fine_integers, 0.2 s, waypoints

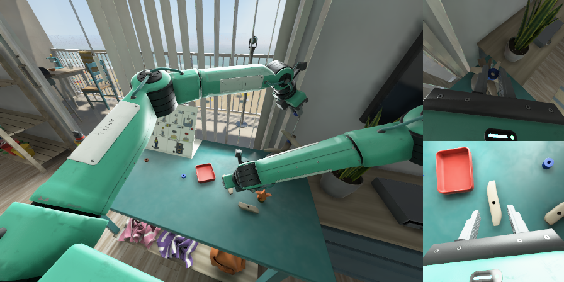R 564 61 68, 44 31 -85, 57 -82 -1, 52. L 774 -149 344, 43 -57 -70, -80 -61 0, 19. Base. Head 17 36. Camera 166 26 600, 76 24 -61, 29 -96 -1
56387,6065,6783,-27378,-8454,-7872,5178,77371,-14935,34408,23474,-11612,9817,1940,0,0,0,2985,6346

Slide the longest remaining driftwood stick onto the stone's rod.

56330,6060,6787,-27394,-8372,-7995,5178,78453,-16085,34307,23481,-11603,9893,9,-1,97,-1,2980,6346
